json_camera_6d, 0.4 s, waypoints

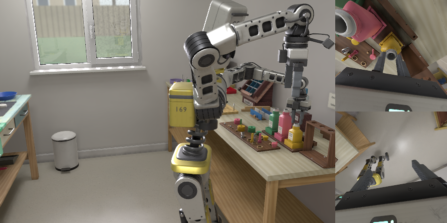R 371 -70 938, 1 96 28, -18 28 -94, 110. L 688 53 1671, 1 96 28, 72 19 -67, 29. Base. Camera 1534, -1 -96 -28
{"right": {"position": [0.371, -0.070, 0.938], "rotation": [0.983, 0.039, -0.177, -0.181, 0.281, -0.942], "gripper": 0.110}, "left": {"position": [0.688, 0.053, 1.671], "rotation": [0.691, -0.214, 0.690, 0.722, 0.188, -0.665], "gripper": 0.029}, "base": [0.000, 0.000, 0.000]}

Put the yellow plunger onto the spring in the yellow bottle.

{"right": {"position": [0.371, -0.070, 0.938], "rotation": [0.983, 0.039, -0.177, -0.181, 0.281, -0.942], "gripper": 0.110}, "left": {"position": [0.674, 0.039, 1.671], "rotation": [0.691, -0.214, 0.691, 0.723, 0.185, -0.665], "gripper": 0.029}, "base": [0.000, 0.000, 0.000]}
